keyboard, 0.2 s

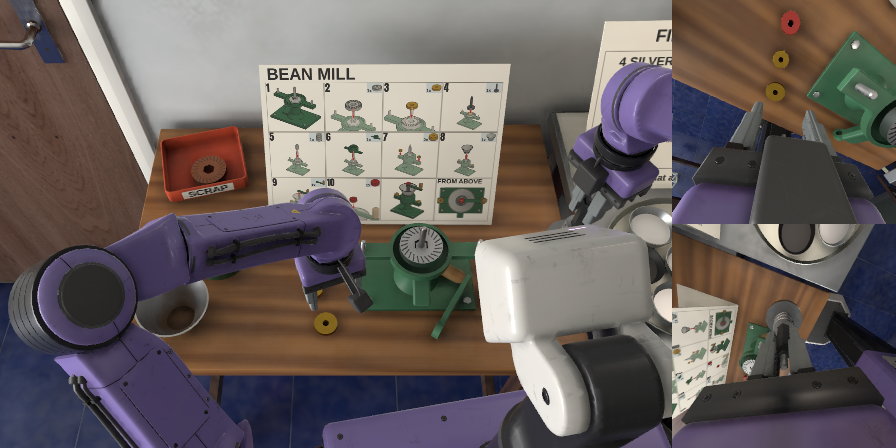R 330 711 475, 0 100 0, 49 0 -87, 18. L -31 875 429, 0 100 1, 95 0 32, 58. Base. Camera 979, -2 84 54, 100 3 0

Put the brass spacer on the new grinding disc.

R> x17 L> a7 f34 s3 q2
